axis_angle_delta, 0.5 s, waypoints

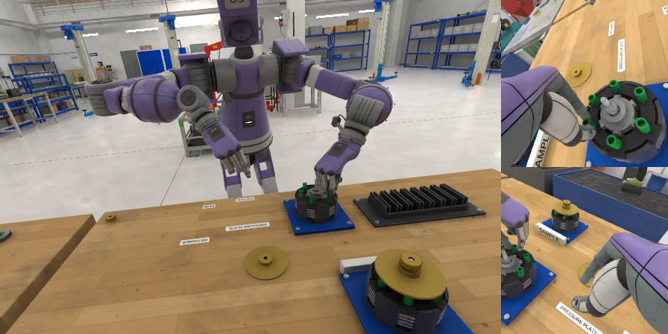R 472 -116 168, -3 37 -93, 100 9 0, 11, tips 15 29 124, 15 66 125, 6 44 74, -10 40 66. L 544 85 94, 1 0 -100, -34 94 0, 2, tips 15 -34 124, 16 -57 126, 7 -45 63, -10 -42 56. Base. Camera 1045 -217 440, -89 18 -41, 24 97 -9

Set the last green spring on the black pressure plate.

right position: 0.0 0.0 0.0; gripper: 1.1; thumb: 0.0 0.0 0.0; index: -0.1 0.0 0.0; middle: 0.0 0.0 0.0; ring: 0.0 0.0 -0.1
left position: 0.0 0.0 -0.5; rotation: 0.23 0.61 0.76 0.8; gripper: 0.6; thumb: 0.0 0.3 0.0; index: 0.0 -0.3 0.0; middle: 0.0 0.0 0.0; ring: 0.0 0.0 0.0
base: 0.0 0.0 0.0
